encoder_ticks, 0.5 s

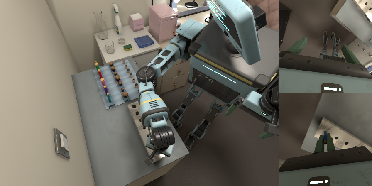R joints 107 5 -80 64 79 -95 38, 577 -6 79, 0 0 -100, 34 -94 0, 10. L joints 147 43 -83 114 126 -106 77, 362 180 343, 0 0 -100, 0 -100 0, 110. Torso joints 429. Base. Camera 758 58 818, -41 -40 -82, -69 73 -1
3260,2099,1143,2772,2943,961,2482,10,3723,2540,1108,3343,3476,841,2930,110,429,0,0,2048

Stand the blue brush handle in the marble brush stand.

3261,2100,1143,2773,2944,960,2483,28,3723,2540,1108,3343,3476,841,2930,110,429,0,0,2048
